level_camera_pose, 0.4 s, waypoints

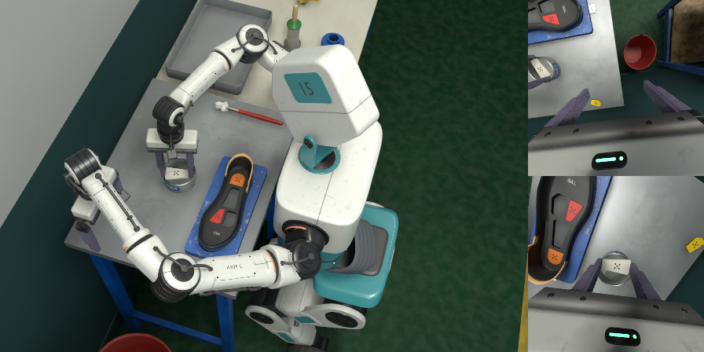R -206 1450 893, -1 100 -5, -100 -1 2, 65. L -349 1339 676, 0 100 0, -31 0 -95, 128. Base. Camera 1530, 2 85 52, 100 -3 0
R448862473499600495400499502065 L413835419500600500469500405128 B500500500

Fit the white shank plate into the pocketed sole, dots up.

R461862469503600496412500452053
